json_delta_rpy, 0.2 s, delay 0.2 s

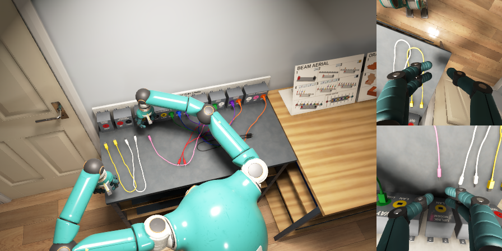R 613 15 123, 4 3 -100, 10 99 3, 21, tips 0 -19 145, 12 18 147, -12 18 146. L 381 327 147, 1 -1 -100, 0 100 -1, 27, tips 0 23 146, 12 -21 147, -12 -21 147. Base. Camera -161 270 1384, 44 -29 -85, -53 -85 2

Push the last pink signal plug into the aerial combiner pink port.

{"right": {"position": {"x": -10.9, "y": 2.5, "z": -18.6}, "rotation": {"roll": 0.1, "pitch": 0.3, "yaw": 0.7}, "grip": 0.17}}
